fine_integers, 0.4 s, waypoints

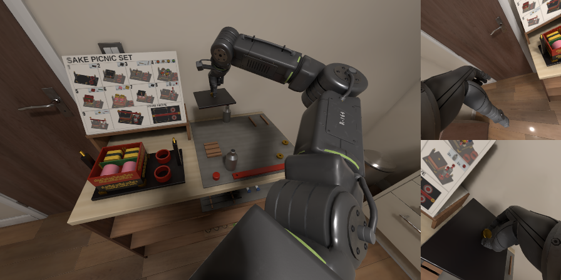R 519 -445 1078, -2 -1 -100, 87 -50 -1, 8, tips 13 25 104, 14 53 105, 5 37 53, -9 36 47, -18 35 43. L 429 341 1163, 0 0 -100, -100 0 0, 81, tips 13 10 103, 18 -89 104, 3 -90 105, -11 -90 102, -24 -88 86. Base. Head -42 43. Camera 114 -57 1330, 54 -50 -68, -67 -74 0
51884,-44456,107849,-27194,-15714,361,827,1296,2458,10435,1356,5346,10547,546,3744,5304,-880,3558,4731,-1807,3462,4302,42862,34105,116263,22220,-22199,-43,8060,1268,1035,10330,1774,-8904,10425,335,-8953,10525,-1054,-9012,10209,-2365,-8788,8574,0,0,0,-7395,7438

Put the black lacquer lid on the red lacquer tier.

54988,-27869,107597,-27100,-15629,510,0,1360,3304,10216,1456,4462,10303,544,3695,5369,-852,3536,4750,-1772,3461,4298,42853,34157,116256,22205,-22189,-17,8060,1265,1034,10330,1775,-8904,10425,335,-8953,10525,-1056,-9012,10210,-2366,-8788,8574,2,-2,-4,-7377,7441
